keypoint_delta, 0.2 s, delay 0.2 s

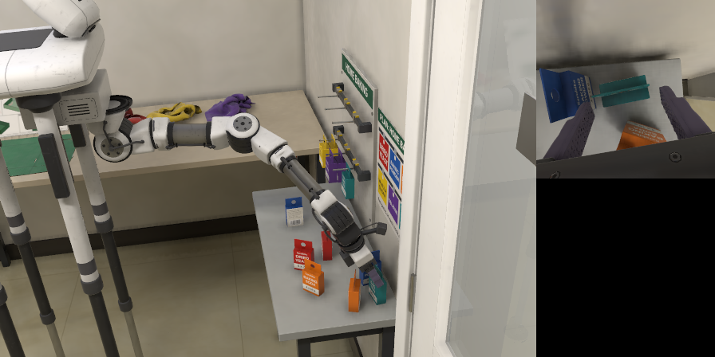R 213 1000 1246, 42 90 11, 26 0 -97, 74. Base. Camera 1093, -3 48 87, 100 7 0

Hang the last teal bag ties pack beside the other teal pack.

R507528502500499500500499500
